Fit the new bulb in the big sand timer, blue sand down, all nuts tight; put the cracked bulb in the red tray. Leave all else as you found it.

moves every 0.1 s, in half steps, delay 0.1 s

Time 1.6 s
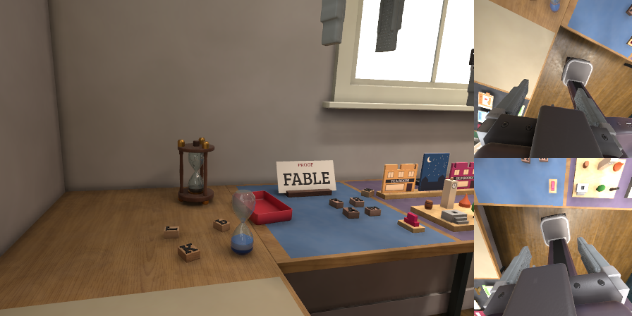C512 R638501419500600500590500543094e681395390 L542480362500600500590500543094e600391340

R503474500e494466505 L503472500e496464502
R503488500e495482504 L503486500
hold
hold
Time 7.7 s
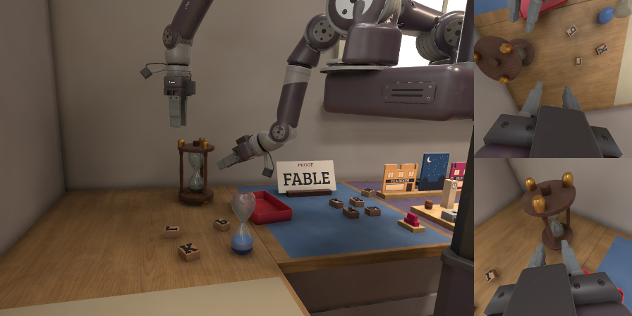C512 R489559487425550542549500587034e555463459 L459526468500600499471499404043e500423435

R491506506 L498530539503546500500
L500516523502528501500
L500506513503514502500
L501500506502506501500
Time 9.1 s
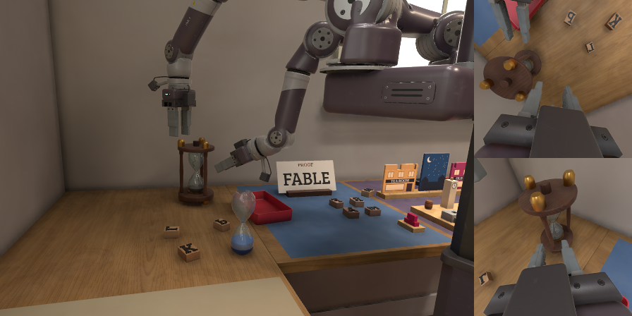C512 R488559488424550542549500587034e555464460 L459531474500600500448500415043e499429438

R496500499
R488504503
R477512507500498500500
R467516510
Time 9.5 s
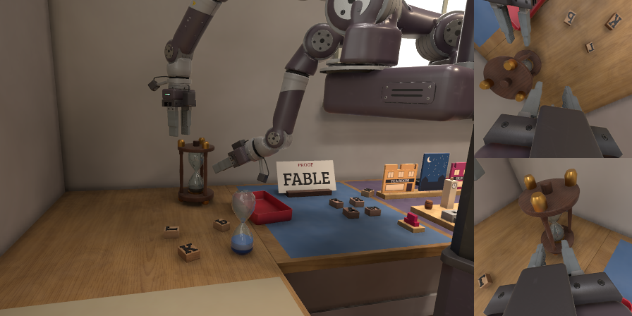C512 R485561489424550542548500588034e554467460 L459531474500600500448500415043e499429438

R467516510
R470516513
R474516515499498502500
R475514513
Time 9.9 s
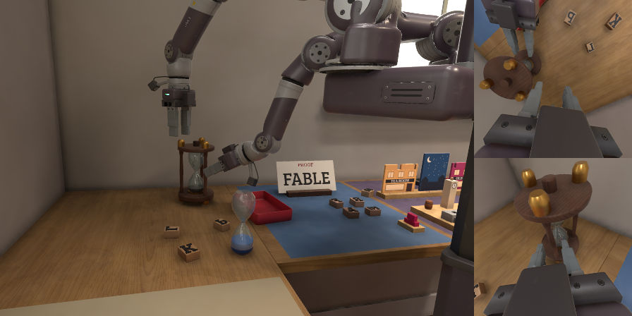C512 R478565492424550541548500588034e554474461 L459531474500600500448500415043e499429438

R482510511
R490506507500500500500
R495504504
hold
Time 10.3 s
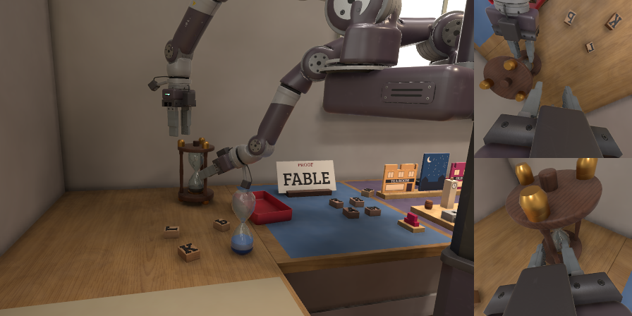C512 R474567493424550541548500588034e555479462 L459531474500600500448500415043e499429438

hold
R503498500500500500466
hold
hold
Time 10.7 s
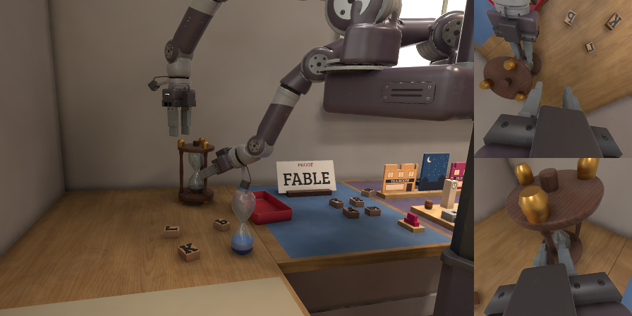C512 R474568493424550541548500588012e555479462 L459531474500600500448500415043e499429438

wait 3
R505494494
R505490484
R507490468
R506490452
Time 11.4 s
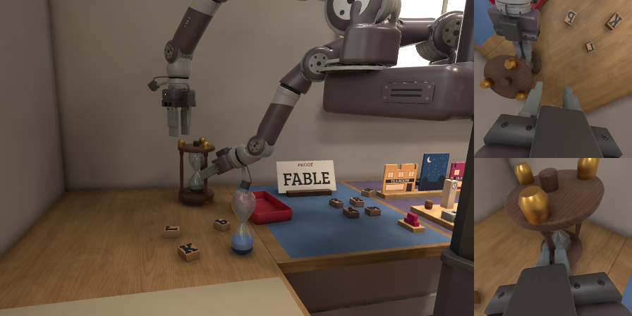C512 R475568491424550542548500588012e554478460 L459531474500600500448500415043e499429438

R508490443
R508490440
R508492440
R506492442
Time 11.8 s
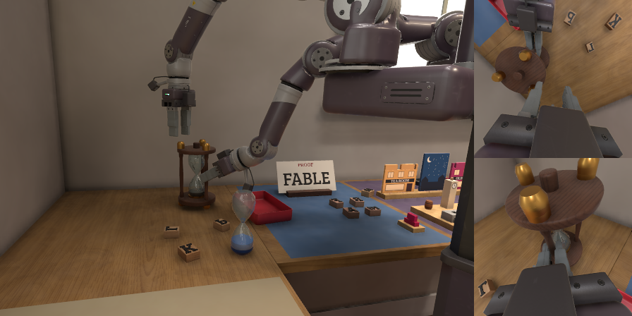C512 R476567480424551542548500588012e553476452 L459531474500600500448500415043e499429438

R505494446
R506494452
R508494466
R506496479
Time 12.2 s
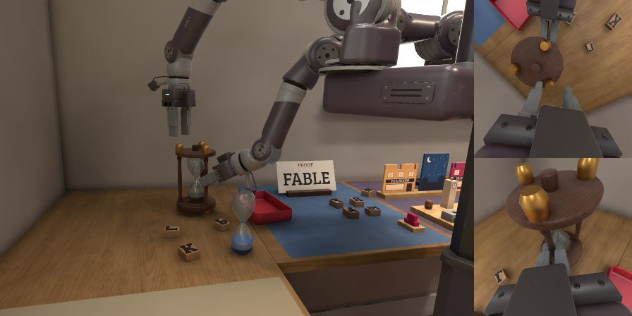C512 R477567469424550542548500588012e553475445 L459531474500600500448500415043e499429438

R503498490
R504500495502498501510
R504500498500498500507
R507502498
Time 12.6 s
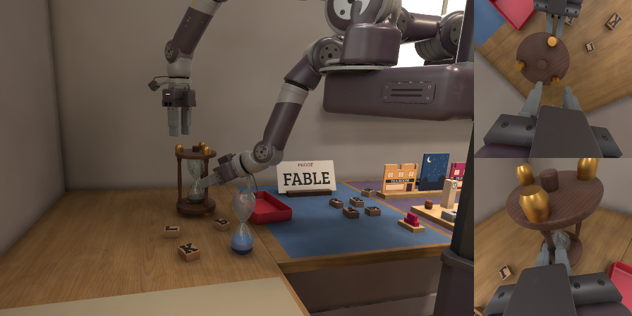C512 R477567467424549542548500588021e554476444 L459531474500600500448500415043e499429438

hold
R506500499
hold
R504498501500500500481
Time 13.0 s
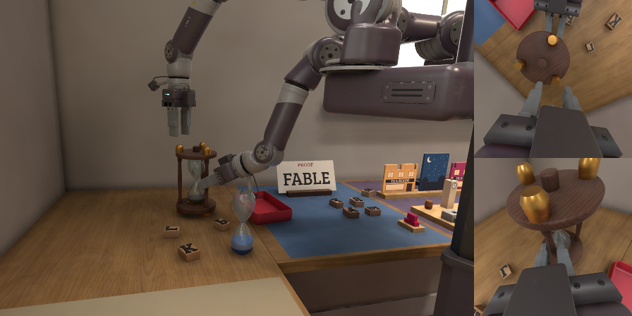C512 R478568467424550541547500588019e554476444 L459531474500600500448500415043e499429438

hold
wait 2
R503498500
R503500500
hold
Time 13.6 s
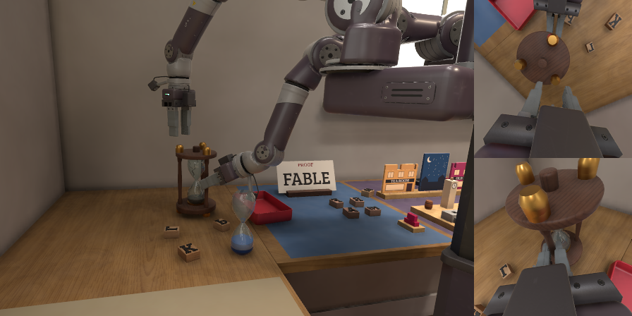C512 R478568467424550541548500588012e554476444 L459531474500600500448500415043e499429438

hold
hold
L502508497
L503518492
L504532491
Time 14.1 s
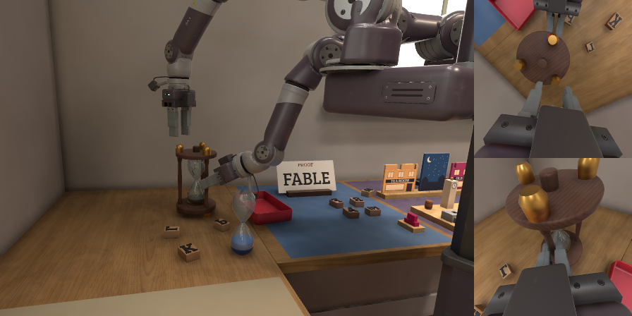C512 R478568467424550541548500588012e554476444 L459533474500600500448500415043e499430438

L505540494
L504540495
L504532498
L503522500
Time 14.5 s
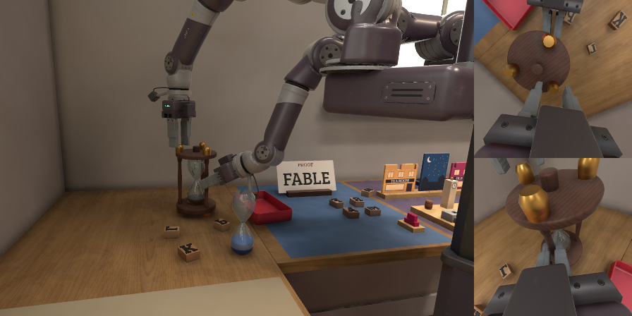C512 R478568467424550541548500588012e554476444 L459541472501600500448500415043e497436439

L503512500
L503504500
L503502500
hold
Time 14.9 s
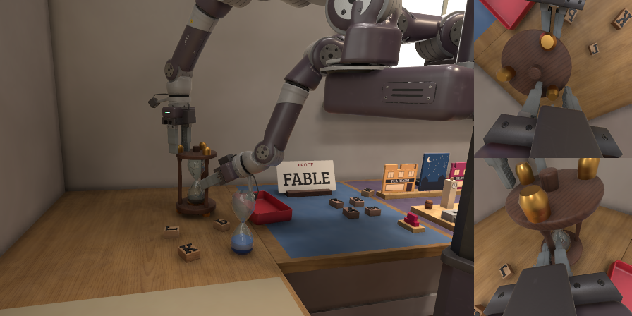C512 R478568467424550541548500588012e554476444 L459544472500600500448500415043e497437440

hold
L502500501
L502498501
L502496501
L500496500502500501460
L502496501502500501460
L503496500500500500476
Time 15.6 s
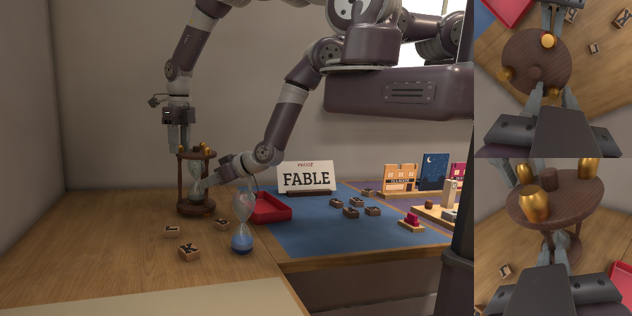C512 R478568467424550541547500588012e554476444 L459543473500600500448500415024e497437440

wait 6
L502496501
hold
hold
L502496501500450500500
L502494501500400500500
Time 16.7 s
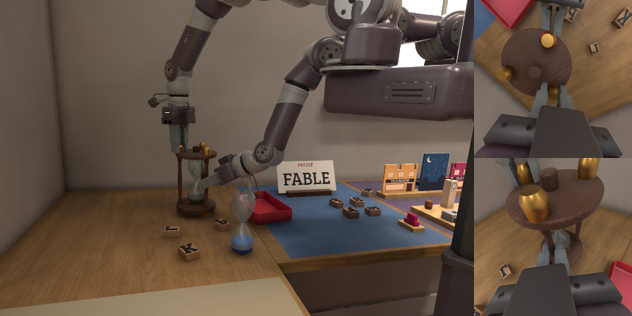C512 R478568467424550541548500588012e554476444 L459543473500600500452500412023e497437440

L502494501500382500500
L502496501500380500500
L502496501500380500500
L502496501500380500500
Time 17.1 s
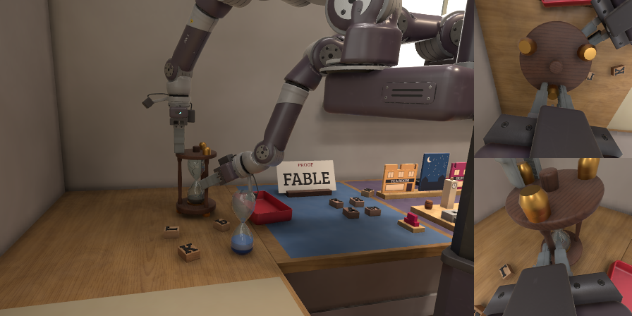C512 R478568467424550542548500588012e554476444 L459543473500600500536500407023e497437440

L502494501500380500500
L502494501501378498500
L502496501503380500500
L502496501503378500500
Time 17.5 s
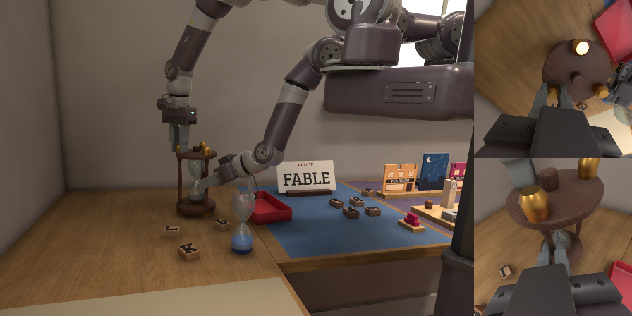C512 R478568467424550542548500588012e554476444 L459543473500600500595500470023e497437440

L502496501501380498500
L502496501503382500500
L502496501503382500500
L502496501503380500500
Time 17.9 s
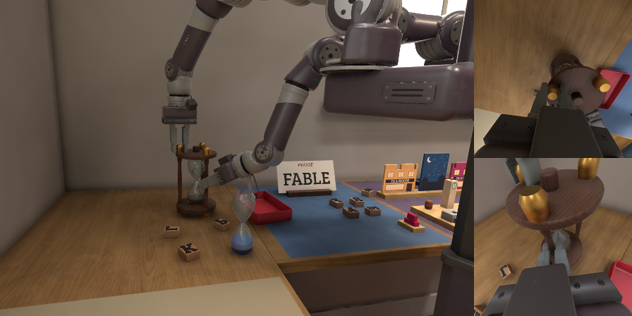C512 R478568467424550542548500588012e554476444 L459543473500600499583501556023e497437440

L502494501503380500500
L502494501503380500500
L502494501503380500500
L502496501503380500500
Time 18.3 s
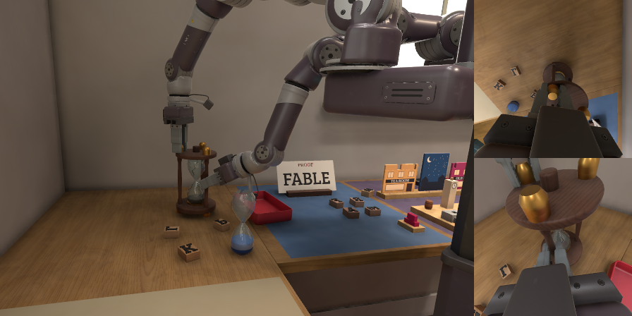C512 R478568467424550541548500588012e554476444 L459543473500600499509501600023e497437440

L502496501502380501500
L502496501502380501500
L502494501502380501500
L502494501502380501500
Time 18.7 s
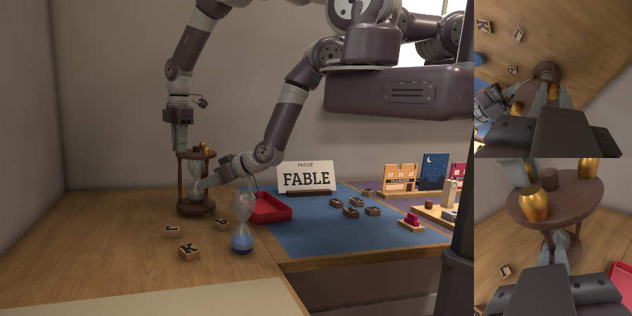C512 R478568467424550541548500588012e554476444 L459543473500600499428501569023e497438440

L502496501502378501500
L502496501502380501500
L502496501502382501500
L502496501502386501500
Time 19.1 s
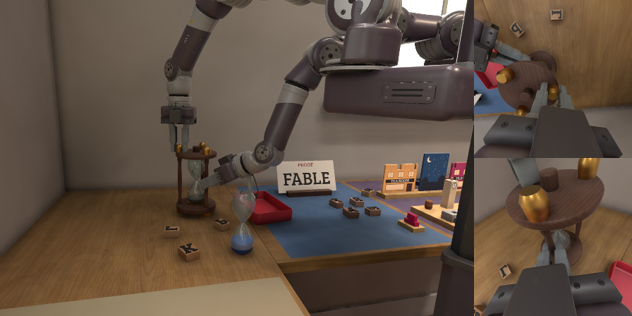C512 R478568467424550541548500588012e554476444 L459543473500600500401500487023e497438440

L503496500502414501500
L503496500502448501512
L503496500502476501500
L503496500
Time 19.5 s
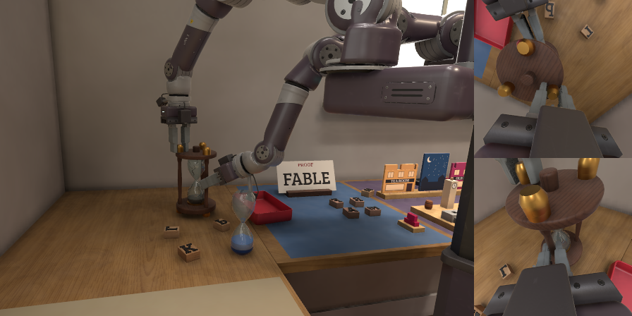C512 R478568467424550541548500588012e554476444 L459543473500600500423500437035e497437439

hold
L503498500500510500500
L503498500499550502500
L503498500499594502500
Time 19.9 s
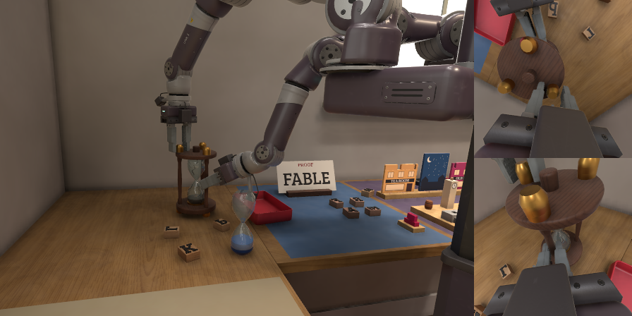C512 R478568467424550541548500588012e554476444 L459543473500600500419500442035e497437439

L503498500500616500500
L503498500500620500500
L503498500499620502500
L503498500499620502500
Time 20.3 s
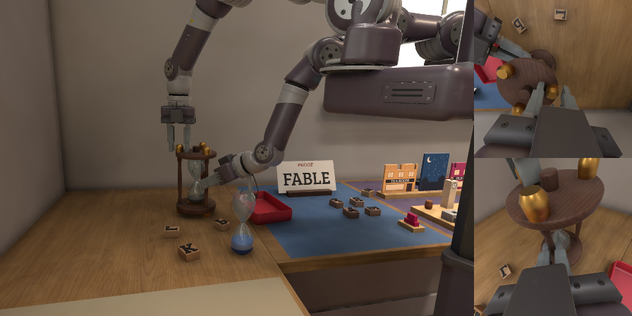C512 R478568467424550541548500588012e554476444 L459543473500600500402500522035e497437439

L504498498500622500500
L504498498500618500500
L503498500500620500500
L503498500500620500500
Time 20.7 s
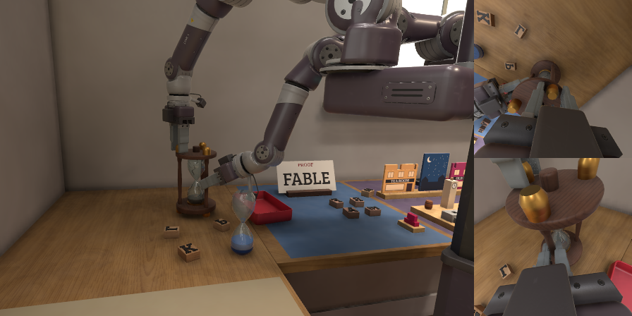C512 R478568467424550541548500588012e554476444 L459543473500600500456500590035e497437439

L503498500499620502500
L503498500499622502500
L503498500500618500500
L503498500500620500500
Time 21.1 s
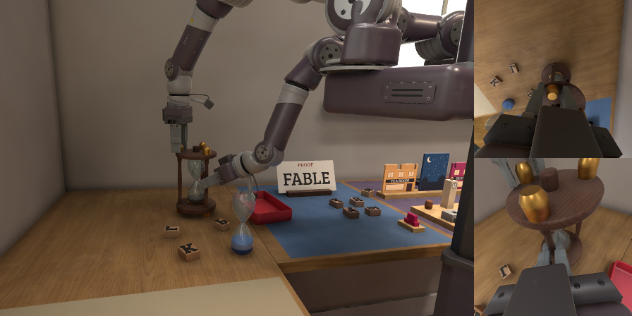C512 R478568467424550541548500588012e554476444 L459543473500600500544500590035e497437439

L503496500499618502500
L503496500499620502500
L503498500500620500500
L503498500500618500500
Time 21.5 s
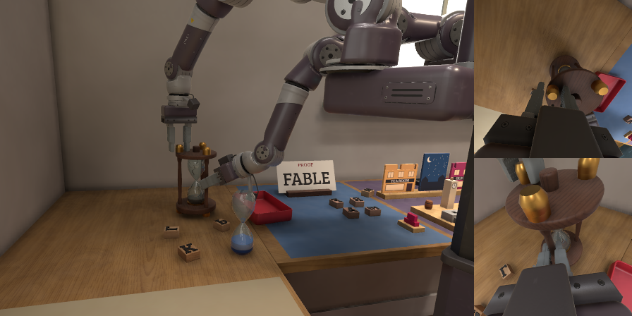C512 R478568467424550541548500588012e554476444 L459543473500600500597500523035e497438439

L503498500499620502500
L503498500500622503500
L503498500502620501500
L504498498500620500500
